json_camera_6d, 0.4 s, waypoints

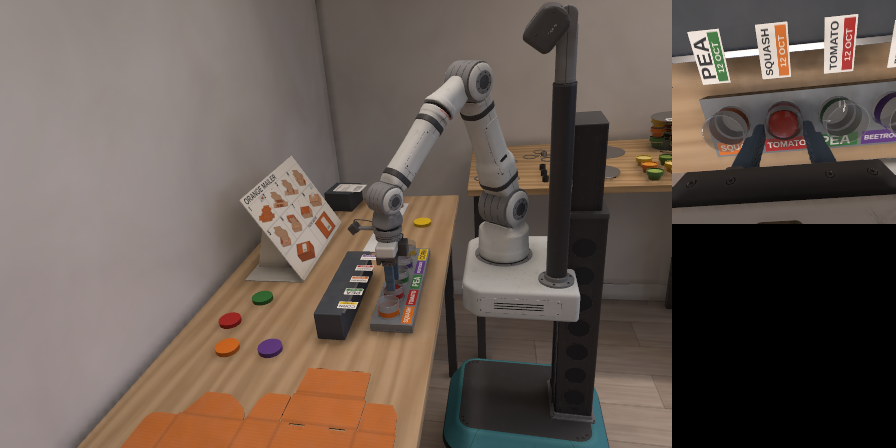R 144 143 1284, 13 91 40, 27 -42 87, 46. Base. Camera 730, -13 -91 -39
{"arm": {"position": [0.144, 0.143, 1.284], "rotation": [-0.953, 0.004, 0.304, 0.275, -0.417, 0.867], "gripper": 0.046}, "base": [0.000, 0.000, 0.000]}

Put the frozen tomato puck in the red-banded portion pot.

{"arm": {"position": [0.142, 0.127, 1.282], "rotation": [-0.953, 0.003, 0.303, 0.275, -0.417, 0.867], "gripper": 0.046}, "base": [0.000, 0.000, 0.000]}
